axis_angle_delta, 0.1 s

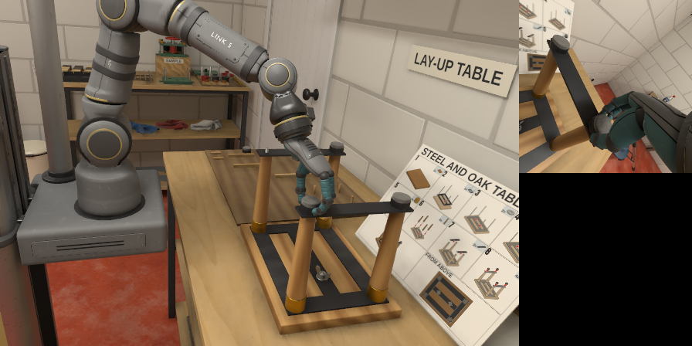R 402 -289 258, -1 2 -100, 36 -93 -2, 28, tips 13 20 104, 20 60 105, 6 61 104. Base. Camera 119 -835 571, 30 87 -40, 95 -29 9

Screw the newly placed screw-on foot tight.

position: 0.1 -0.1 0.1; rotation: -0.03 0.00 -1.00 36.5; gripper: 1.3; thumb: 0.4 2.4 -0.8; index: -0.2 -1.6 -0.4; middle: 0.0 -1.0 -0.3
